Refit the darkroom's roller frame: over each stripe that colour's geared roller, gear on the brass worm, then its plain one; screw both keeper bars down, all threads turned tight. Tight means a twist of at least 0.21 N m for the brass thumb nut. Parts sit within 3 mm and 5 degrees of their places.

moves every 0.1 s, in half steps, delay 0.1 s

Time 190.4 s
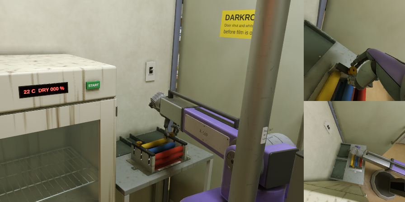C515 R531639583500600498579502561031t515523621i524568623m506570623r492528566l482531557e519588542

R500498497504398502500t500501501i500502500l500500506
R502496499504432502500r500501505l500500506
Rr500501503l500500505
R500496500r500501503
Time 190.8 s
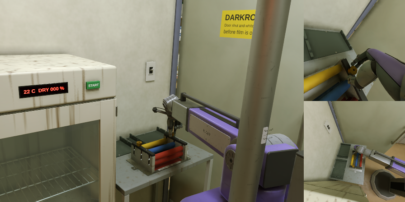C515 R531639583500600499534501594031t515524622i524570623m506571623r492530574l482531566e532588532

Rr500501503
Rl500501502
Rt500504500i500499500m500497500l500502502
Rt500505500i500498500m500496500
Rt500505500m500496500l500501501
Rt500505500i500498500m500496500
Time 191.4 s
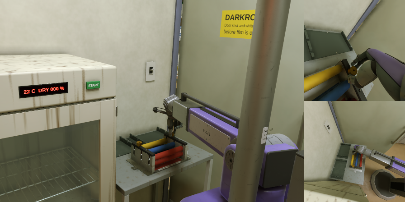C515 R531639583500600500533500594027t515527622i524570623m506568623r492531578l482532570e533588531

Rt500500499i500497500m500496500
Rm501500500
Rt500499500i500497501
Ri500497500m500501500
Ri500496500
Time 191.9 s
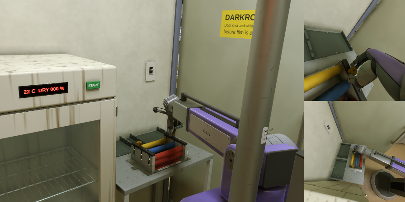C515 R531639583500600500533500594024t515527622i524566623m507567623r492531578l482532570e533588531

Ri500494499
Rt501511497i499495499m500495498r500500498l501500499
Rt502518494i498492498m500491497r500499496l501499496
R502498499500502500500i498492498l502499496
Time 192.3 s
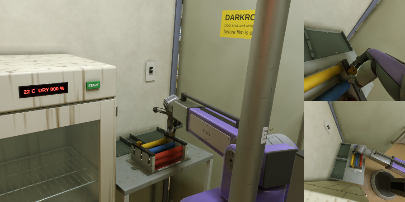C515 R531639583500600500533500594021t515529622i524563623m506566623r492531577l482532570e533588531

R502498499500510500500t502519493i498490498m500491497r500499496l502499496
R502498499500522500500t503522491i498488497m499489496r500499496l501499496
R503498498500534500500t503524490i498487496m499488495r500499496l501499496
R503498498500542500500r500499496l501499496
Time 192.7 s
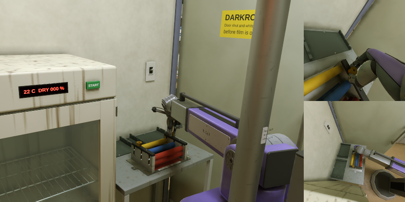C515 R531639583500600500542500591019t514530622i524563623m506565623r492530573l483531564e531588532

R503498498499546498500r500499496l501500496
R504498499499546498500t504523491r500499496
R504498499500546500500r500499496l500500498
R504498499500546500500t505525490i497486496r500499496l500500498
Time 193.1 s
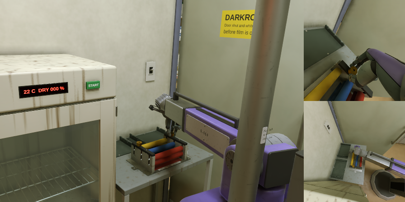C515 R531639583500600500567500574018t513530622i524562623m506564622r492529569l484531559e525588536

R503498498498548501500t506528487i497485495m500487494r500500496
R503498498497538500500t507531485i497483494m500485493l500501499
Rt507532484i496482494m500484493
R503496498500506500500t508532484r499501497
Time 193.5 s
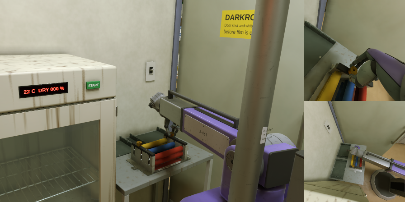C515 R531640583500600499585501552017t512531621i525561622m506564622r492528565l483531557e519588541

hold
hold
R505498497500520500500
R505498497500540500500
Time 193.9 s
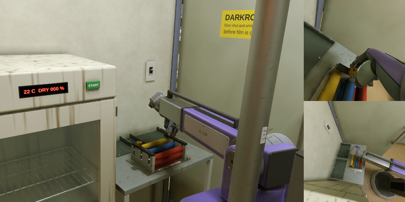C515 R531639583500600500586501551017t512531621i525562623m507565622r492529564l483531556e518588542

R506498498499552498500t509532484
R505498497497550500500
R505498497497534500500
Rt511532484
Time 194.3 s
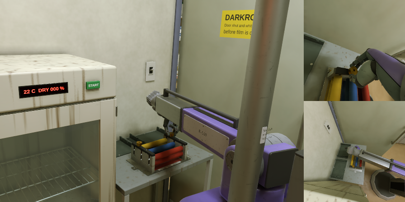C515 R531639583500600500598500521017t511531621i525562623m507565622r492529564l483531556e514588549

hold
hold
R504498495500516500500t513533483m498483492
R504498495500530500500
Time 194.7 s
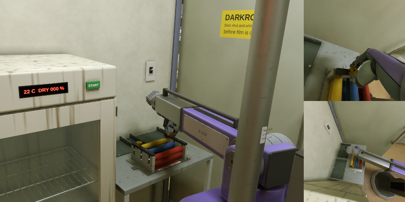C515 R531639583500600500599500516017t511531621i525562622m507565622r492529564l483531556e514588552

R505498497498526501500
hold
hold
R502498499500500500500
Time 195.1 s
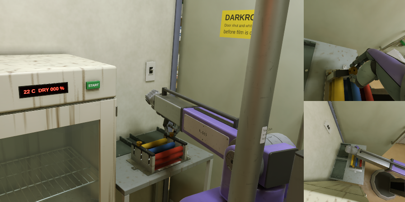C515 R531639583500600499600500505017t511531621i525562622m505564622r492529564l483531556e513588555

Rt514533483i496482494m500485493
hold
hold
R502498499500500500500
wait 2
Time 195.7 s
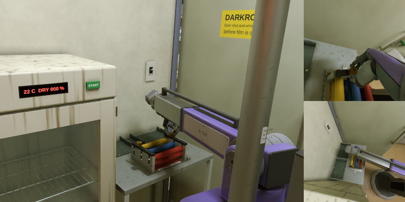C515 R531639583500600500600500505017t511531621i525562623m505564622r492529564l483531556e513588555

hold
Rt514532485
R505498497t508516495i498491498m500493498r500500499
R507498495500504503500t500499500i500501500m500501500r500501500l500501500
Rr499500500l499500500
Rm500501500r500500499l500499500
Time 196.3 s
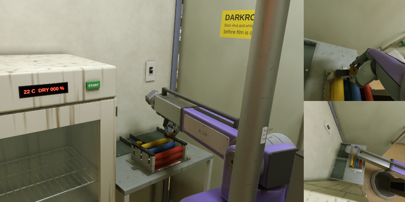C515 R531639583499600500600501505020t511529622i525563623m505565622r492529564l483532556e513588554

R502498496t501501499i499500500m500501500r500500499l501500500
Rt501500499i500501500m500502500l501500500
R502498499500500503500t501496499i500505500m500506500r500500502l501500502
R502496499t502491500i500510500m501510501r500501507l500500508
R502490499t503490501i499513500m501512501l500499508
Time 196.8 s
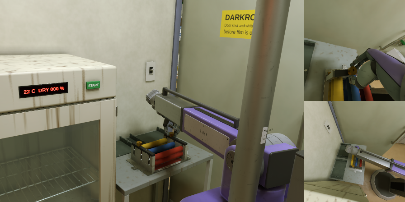C515 R531639583499600499600501504025t512527621i525566623m505568622r492529565l483531556e514588554

R502482499t502490501i499512500m501512500r500500503l500500506
R502474499t501491501i499511500m501512500r499501503l500500505
R503466498t501490500i500511500m501512500r499501503l500500505
R501460492506498501500t501489500i500510500m500511500
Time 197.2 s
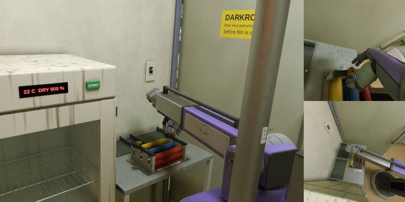C515 R531637583498600499600502504052t514515622i524581623m506583623r492530572l482531564e514585555

R500458483514494502500t501491500i500508499m500509500r500501503l500501502
R497458461521488502500t500494500m500504500l501501502
R494454440527482503500m500501500r500500502
R491446418526478501500m500498500r500500502l500501502
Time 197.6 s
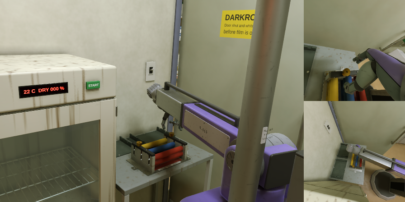C515 R531629580497600507600503509074t515504622i524592622m506594623r491531576l482531568e515579547

R488442408521474502500
R488438403516474498500m500499500l500501502
R488440408509474496500
R488440410508476494500
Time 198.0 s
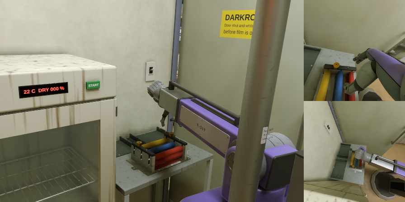C515 R528618563494598521597501525075t515503622i524592622m506593623r491531578l482532570e517572520

R488444415509476496500
R491454425512480496500
R494464443510484497500
R498480470506492498500
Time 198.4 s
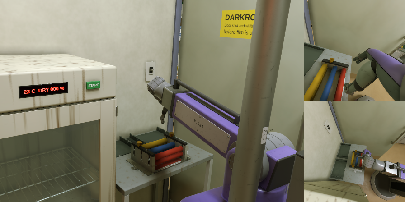C515 R525606545493596528591494541075t515502622i524592622m506593623r491531579l482532570e518565494

hold
hold
R503500500
hold
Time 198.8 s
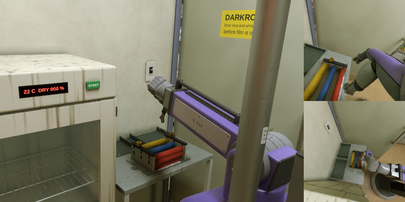C515 R525605543493595529590493544075t515502622i524592622m506593623r491531579l482532570e519564492

hold
hold
hold
hold
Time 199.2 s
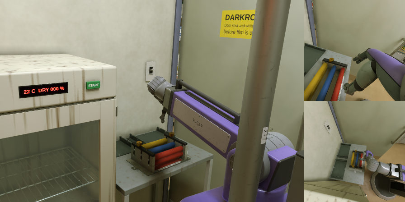C515 R525605543493595529590493543075t515502622i524592622m506593623r491531579l482532570e519564492

hold
hold
hold
hold
